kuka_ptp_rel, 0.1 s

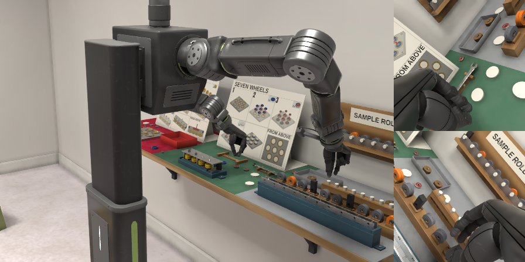R joints -18 101 -22 119 43 -17 47, 401 -380 151, 0 0 -100, 96 29 0, 16, tips 12 25 104, 20 54 105, 5 54 106, -8 33 55, -18 33 50. L joints 46 38 -86 120 14 -71 70, 412 49 93, 0 0 -100, -95 32 0, 1, tips 13 -31 105, 21 -43 106, 5 -46 105, -9 -35 49, -18 -34 45. Torso joints 824. Base. Camera -706 -1219 640, 57 78 -27, 81 -59 1

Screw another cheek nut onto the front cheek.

R: PTP_REL {A1 0.03, A2 0.13, A3 -0.03, A4 0.02, A5 0.08, A6 0.07, A7 0.03}
R: GRIP(16.4)
L: PTP_REL {A1 -0.97, A2 2.07, A3 -0.53, A4 1.92, A5 -1.67, A6 -2.00, A7 3.87}
L: GRIP(0.0)
